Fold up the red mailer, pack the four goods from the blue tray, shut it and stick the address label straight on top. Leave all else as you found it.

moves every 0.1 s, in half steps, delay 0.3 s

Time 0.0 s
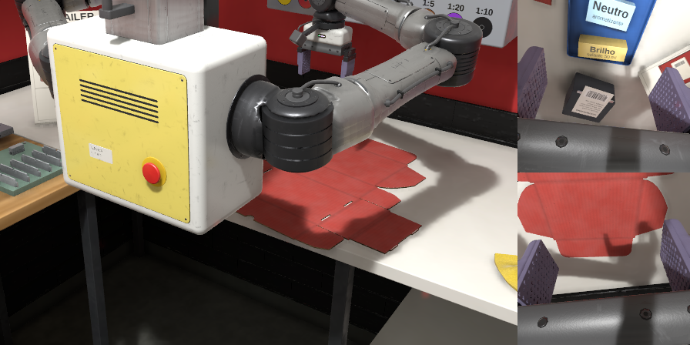C526 R534617603500600500416500555094e581582537 L454618638500600500416500555094e374584624

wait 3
Re500498500 Le500496500
R500502500e502494500 L500502500e498492500
Re502492500 Le498490500
Re502492500 Le498490500
Re502492500 Le498488500
Re502490500 Le498484500
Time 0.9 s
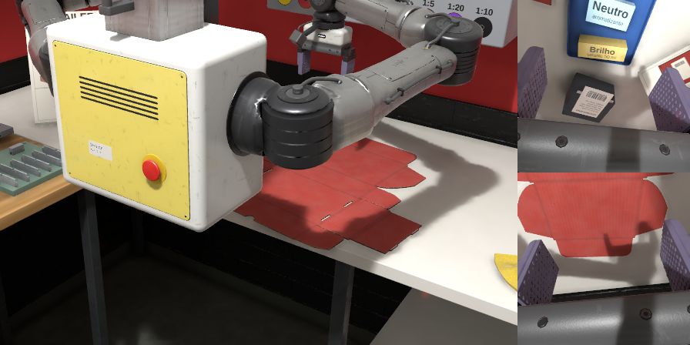C526 R534617603500600500416500555094e581582537 L454618638500600500416500555094e374583624

Re502488500 Le498482500
Re502488500 Le498482500
Re502486500 Le498480500
Re502484500 Le498478500
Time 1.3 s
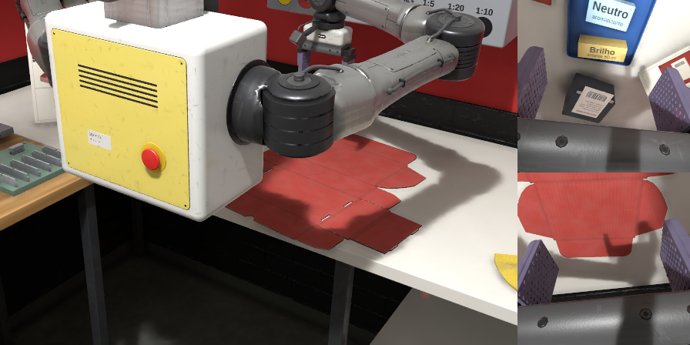C526 R534617603500600500416500555094e582579537 L454618638500600500416500555094e373581624

Re502482500 Le498476500
Re502482500 Le498474500
Re502482500 L500502500e498472500
Re502480500 Le500472500
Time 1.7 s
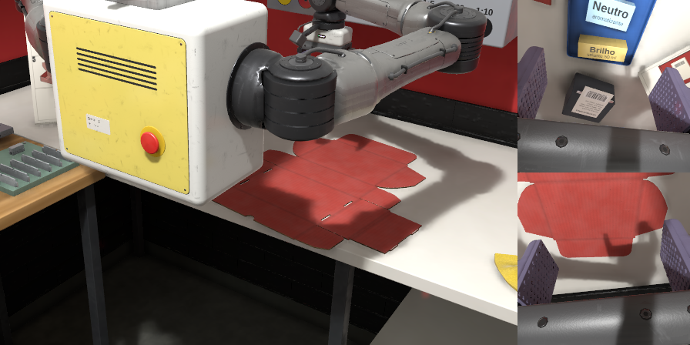C526 R534617603500600500416500555094e582576537 L454618638500600500416500555094e373576624

R500502500e500482500 Le500476502
Re500482500 Le500476502
Re500480500 Le502472502
Re500482500 Le500472502
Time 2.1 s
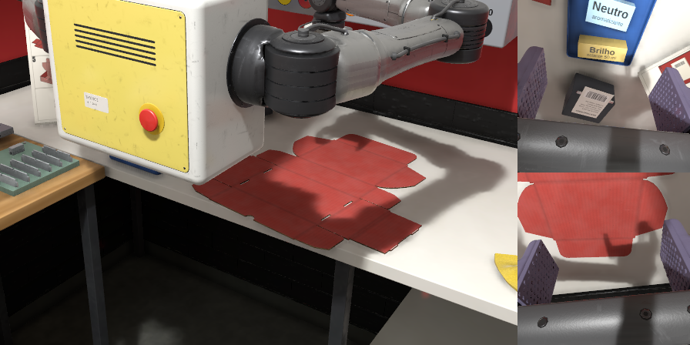C526 R534617603500600500416500555094e582572537 L453618638500600500416500555094e373569625

Re498482498 Le500476502
Re498482500 Le502476502
Re498480500 Le502472502
Re498482500 Le502474502
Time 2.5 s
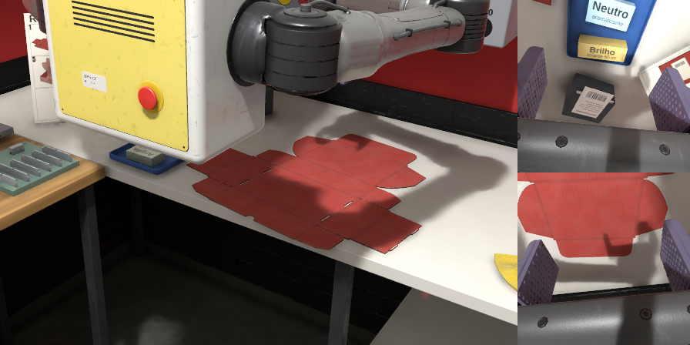C526 R534617603500600500416500555094e582568537 L454618638500600500416500555094e373565625

Re498484500 Le502478502
Re498486500 Le502480500
Re498484500 Le504478499
Re496482501 Le504476501
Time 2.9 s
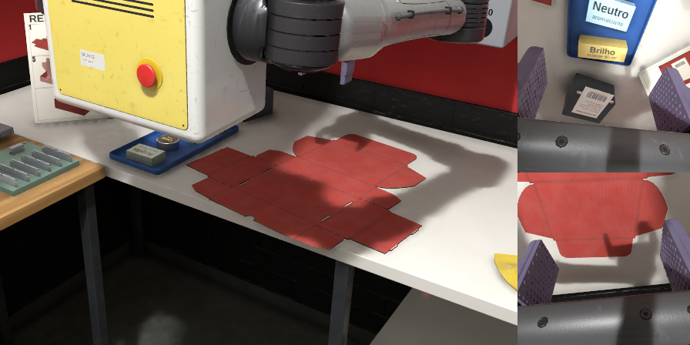C526 R534617603500600500416500555094e582564537 L454618638500600500416500555094e374560625

Re496482501 Le504476501
Re496482501 Le504476501
Re496484499 Le504478501
R500498500e496480499 L500498500e506474501
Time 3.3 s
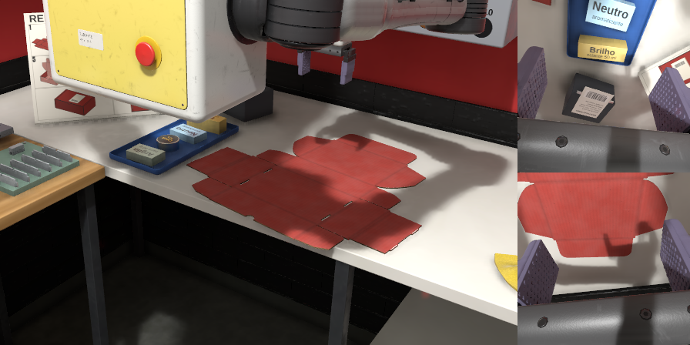C526 R534617603500600500416500555094e581561537 L454618638500600500416500555094e375555625

Re494478501 Le509472502
Re494480501 Le507474503
Re494484499 Le506478501
Re496484499 Le506480501
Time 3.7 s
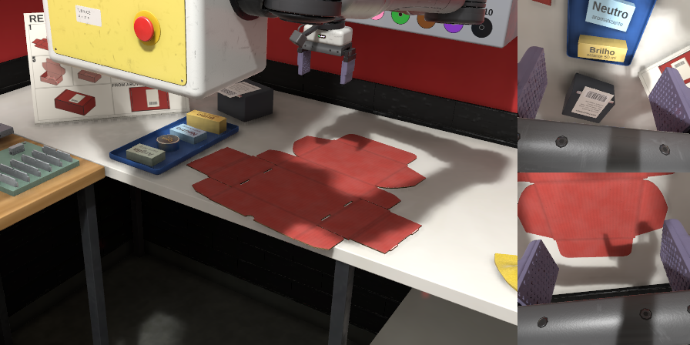C526 R534617603500600500416500555094e580557537 L454618638500600500416500555094e376550626

Re496486501 Le504484501
Re496490501 Le504488501
Re498490498 Le504488499
R500498500 L500498500
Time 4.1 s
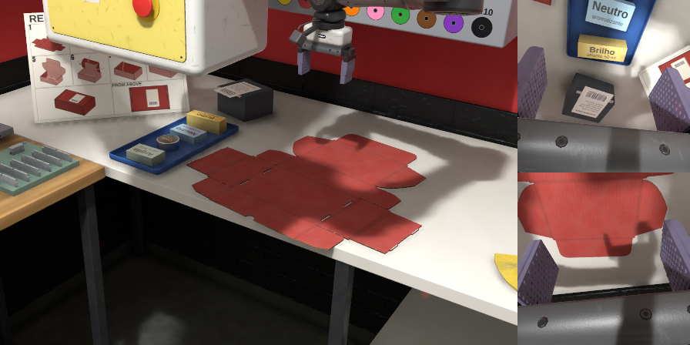C526 R534617603500600500416500555094e579553538 L454618638500600500416500555094e377545626

Re498494500 L500498500e502492500
R500498500 Le504494501
hold
hold
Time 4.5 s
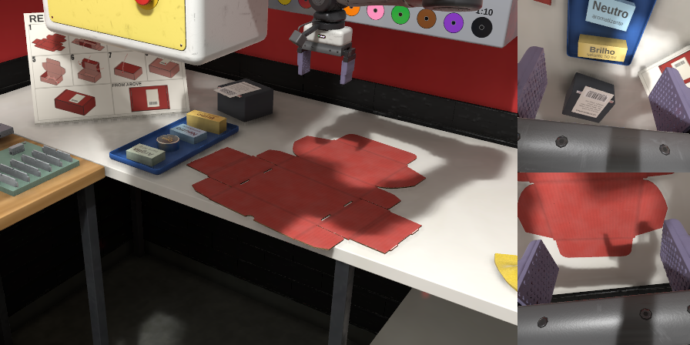C526 R534617603500600500416500555094e578551538 L454618638500600500416500555094e378542626

hold
hold
R495528478499474506460 L533534493500504500460
R491558459499448515460 L566570484500510500460
R492572444497438517460 L587588475500512502460
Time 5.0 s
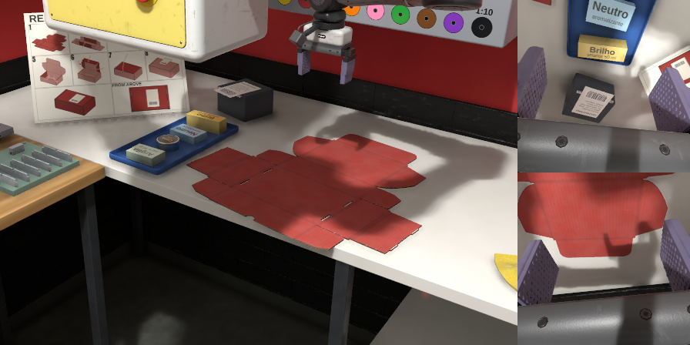C526 R534617603500600500416500555094e578551538 L454618638500600500416500555094e378542626

R491568447497436517500 L584586480502512502500
R489570449497436517500e505532474 L580584483502512500460e597552502
R491570449497438517460e502530479 L580586481502512500460e597552496
R493570446497438517460 L582586480502510500460e599556487
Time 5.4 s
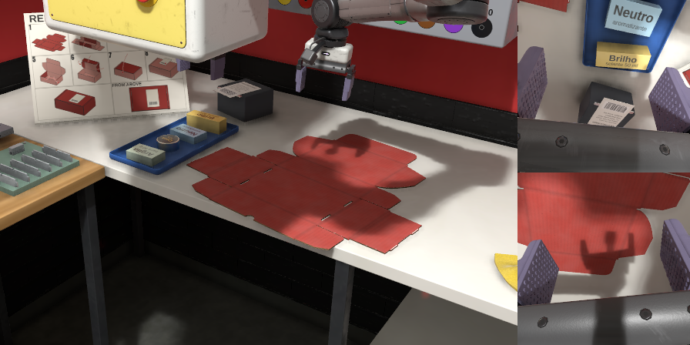C526 R533627596492600498404493528094e580557533 L465630635499600500419500559091e391549629

R491568447497436517460 L582586480500510500460e595558478
R491568449497436517460 L582584480500512500460e598558469
R491568449497436517460 L576578482502512500460e592554464
R491568447497436517460 L548548488502508500463
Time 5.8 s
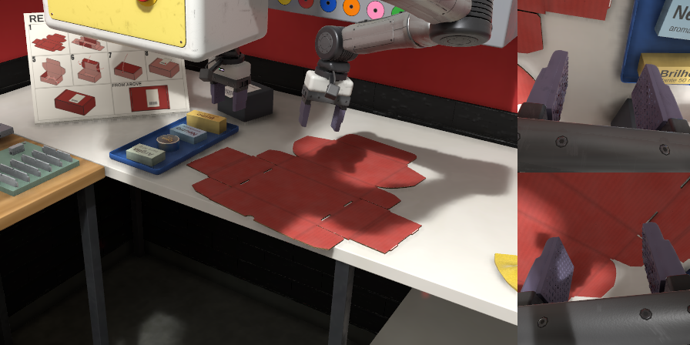C526 R531642585483598490403481482059e581564528 L482648631499600501424499566055e412561628

R492564451499442516500 L516516497
R494540471500464510500
R498514490499486504500
hold
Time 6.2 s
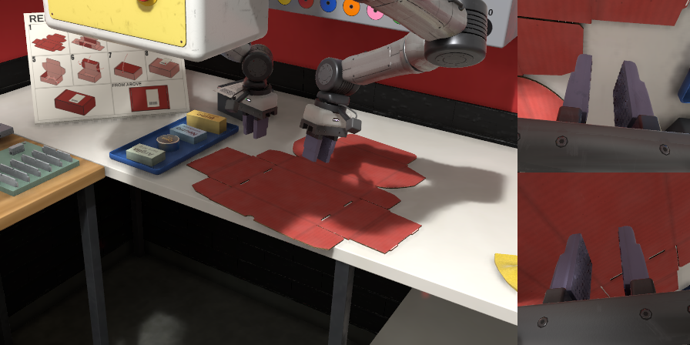C526 R529658572478595477429468437019e577573525 L498664627499600501430498571014e430572621

hold
R502530500 L500516500
R506560499500498500500 L502532498500498500500
R505558497 L501542496
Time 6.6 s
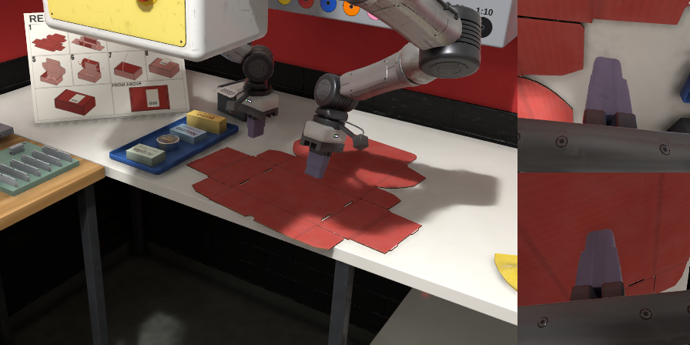C526 R528662570477594474438465430000e577575524 L497664628499600501430498571000e430572621

R502536500 L500536498
R500522502 L502522500
R500520500
R500514500
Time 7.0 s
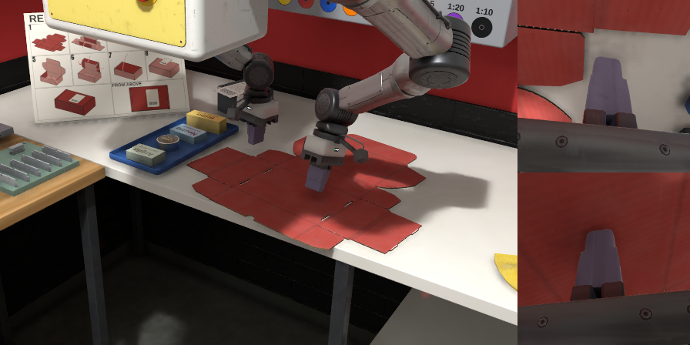C526 R529671569477594473438465430000e573580524 L497669627499600501429498571000e432575619

hold
hold
R500514500 L498506500
R500516500 L498512502
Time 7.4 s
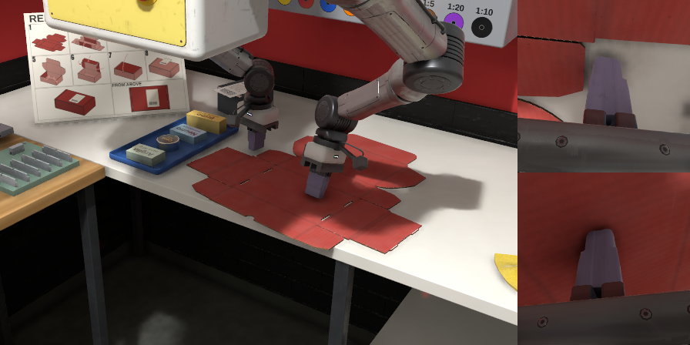C526 R529674570477594474438465429000e571582525 L497672627499600501429498571000e433577617

R500516500 L500514502
L500512500
L505506495
L510502492
L514502487
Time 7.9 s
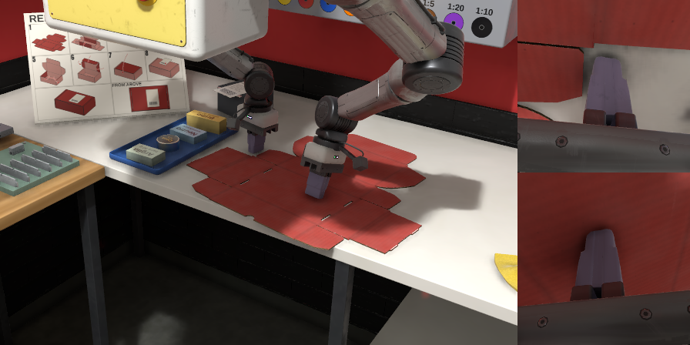C526 R529674570477594473438465430000e571582525 L498674627499600501429498571000e434578616

L514502487502500498500
L509500492512500487500
L507496492519500475500
L507492492509492474500e462494514
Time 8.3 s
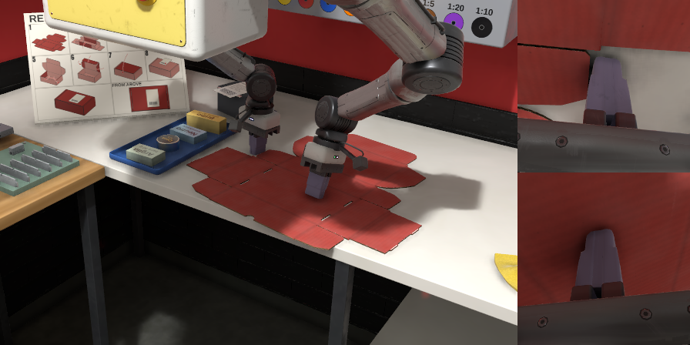C526 R529674570477593473438464430000e571582525 L499675626499600502429498570000e435579615

L508490490490486473500e465496509
L510484490475492471500
L510480488471500467500
L513472485470502465500
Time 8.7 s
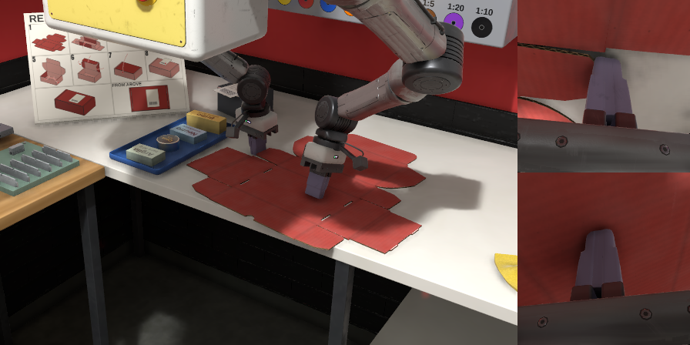C526 R529674570477593473438464430000e571582525 L499674626510599510427501568000e430578617

L518466480473500469500
L527462472484500481500
L537460463496500493500
L548464457509500506500
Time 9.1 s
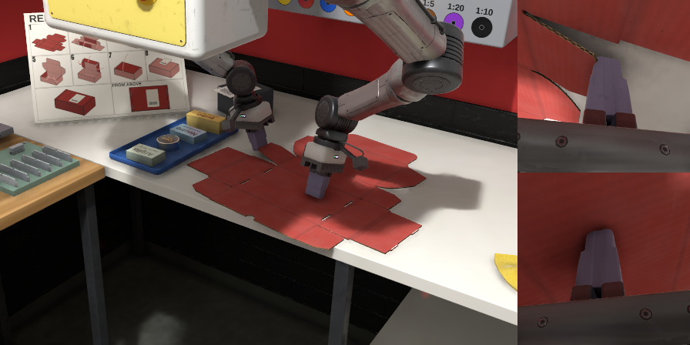C526 R529674570477593473438464430000e571582525 L501670625531595493428528563000e421578619

L552472454520498516500
L553490452527498521500e578492493
L548506457529498522500
L541522465525500523500
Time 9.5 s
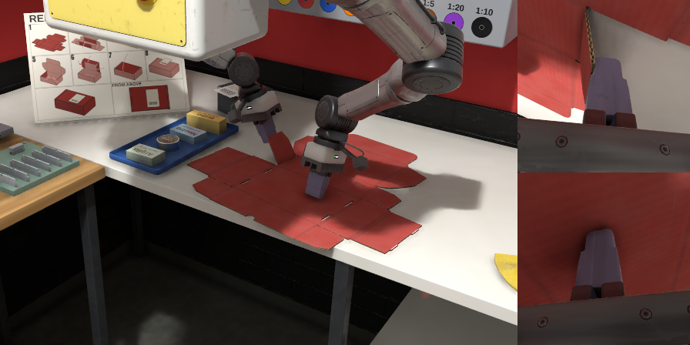C526 R529674570477594473438465430000e571582525 L508662618537592489430535562000e421576620

L535536470521500522500
L526548476516500517500
L517550482508500509500
L506532491503500503500
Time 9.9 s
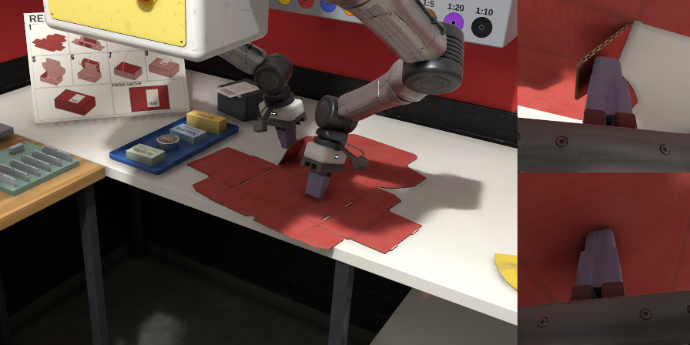C526 R529674570477594473438465430000e571582525 L518663609522597508426511566000e438577616

L498508498
L488474511
L477448519e473464538
L466440532
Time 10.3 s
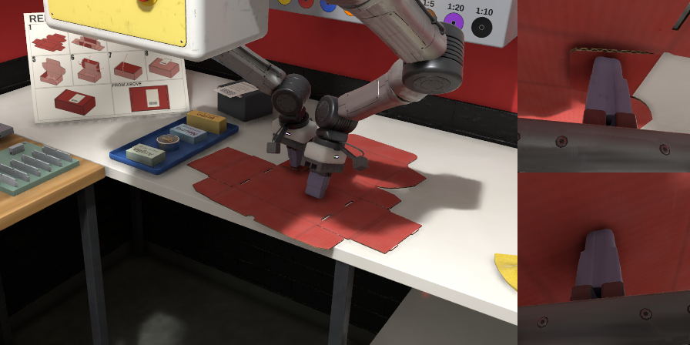C526 R529674570477594473438465430000e571582525 L523671605514598516425500566000e448582608

L462446533498500502500
L469440525
L481436516498500502500
L491456508
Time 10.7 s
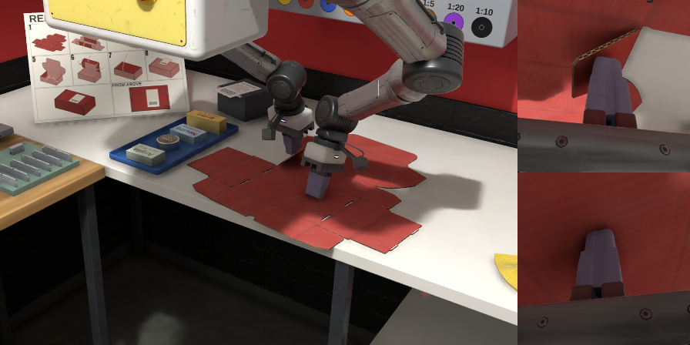C526 R529674570477594473438465430000e571582525 L519663609514598516425500566000e443576614

hold
hold
hold
hold
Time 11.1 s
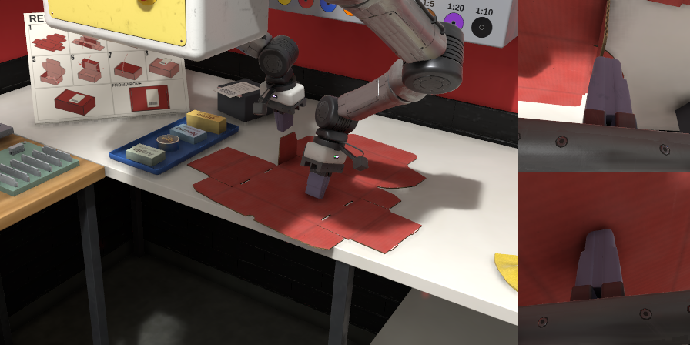C526 R529674570477594473438465430000e571582525 L514651613513598515425500566000e436570621

hold
L496502501
hold
hold
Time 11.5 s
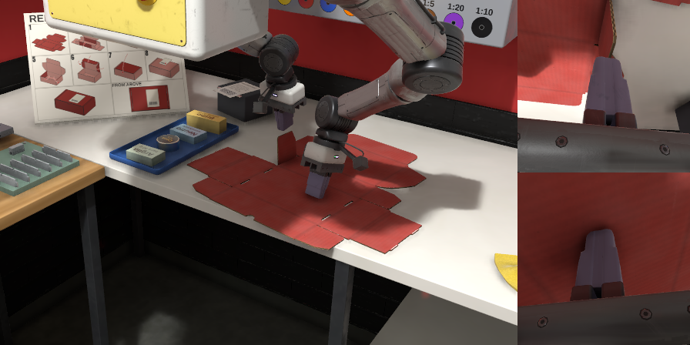C526 R529674570477594473438465430000e571582525 L514651612513598515425500566000e436570620

hold
L466502456495530507500e486492509
L432502412493562514500e475484516
L414504394493576516500e475482516
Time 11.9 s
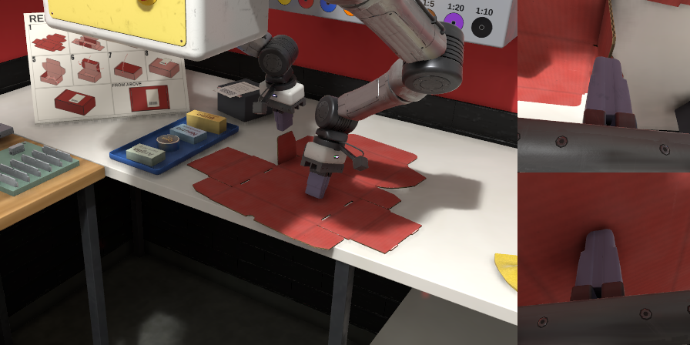C526 R529674570477594473438465430000e571582525 L514651612513598515425500566000e436570620

L418504393493576516500e486488509
L423506390493576516500e500496502
L433510389493574516500e517502494
L461518386496570511500e545516480
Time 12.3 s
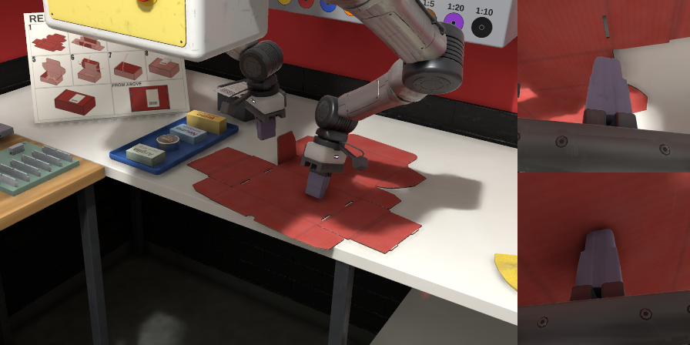C526 R529674570477594473438465430000e571582525 L499652592507600505466498594000e432567623

L491528381497564507500e570530465
L513536379497560505500e587538449
L525540376497558503500e592542433
L531542377498556500500e592542423
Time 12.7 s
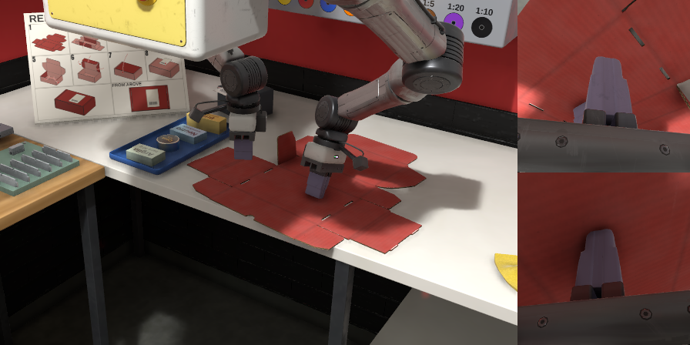C526 R529674570477594473438465430000e571582525 L490655571501600500511499599000e436568621

L528546384498552500500e583542419
L518554422498536500500e545546433
L509558463500518500500e498554453
L498540492e482540475
